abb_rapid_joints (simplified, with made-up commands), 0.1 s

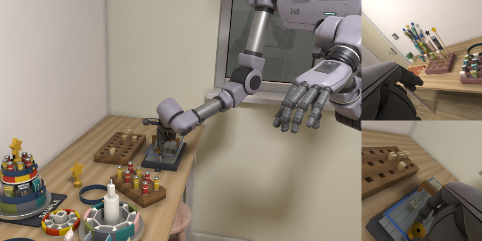R joints 7 -1 66 -35 -93 126, 367 -369 74, 1 -5 -100, -51 -86 4, 9, tips 14 30 124, 22 63 126, 5 45 63, -12 43 56, -28 40 51. L joints 3 -5 138 -3 -94 -3, 439 260 394, 17 0 -99, -99 0 -17, 96, tips 15 12 123, 26 -105 124, 5 -106 125, -16 -106 122, -40 -102 103. Torso joints 749. Base. Camera 1025 656 620, -55 -76 -33, -82 57 5
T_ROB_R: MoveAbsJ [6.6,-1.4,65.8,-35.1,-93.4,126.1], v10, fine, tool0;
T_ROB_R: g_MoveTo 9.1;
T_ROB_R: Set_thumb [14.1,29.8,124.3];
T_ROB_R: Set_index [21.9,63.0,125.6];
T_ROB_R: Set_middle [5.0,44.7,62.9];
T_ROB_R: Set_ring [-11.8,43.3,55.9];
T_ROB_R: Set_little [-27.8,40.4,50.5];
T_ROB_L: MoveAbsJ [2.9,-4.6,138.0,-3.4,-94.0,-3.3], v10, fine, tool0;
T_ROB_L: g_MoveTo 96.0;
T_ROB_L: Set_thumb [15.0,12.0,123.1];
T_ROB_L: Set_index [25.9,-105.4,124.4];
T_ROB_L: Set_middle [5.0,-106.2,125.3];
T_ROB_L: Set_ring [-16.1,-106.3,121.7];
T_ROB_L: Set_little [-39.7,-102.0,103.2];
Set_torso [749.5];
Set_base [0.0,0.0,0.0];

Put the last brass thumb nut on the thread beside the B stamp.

T_ROB_R: MoveAbsJ [16.1,1.3,55.3,-20.3,-104.8,148.5], v600, fine, tool0;
T_ROB_R: g_MoveTo 0.0;
T_ROB_R: Set_thumb [19.3,50.3,117.8];
T_ROB_R: Set_index [19.9,41.9,117.4];
T_ROB_R: Set_middle [5.0,44.8,62.9];
T_ROB_R: Set_ring [-11.7,43.4,56.0];
T_ROB_R: Set_little [-27.6,40.4,50.4];
T_ROB_L: MoveAbsJ [3.0,-4.6,138.0,-3.4,-94.1,-3.3], v10, fine, tool0;
Set_base [-0.1,-0.2,0.0];
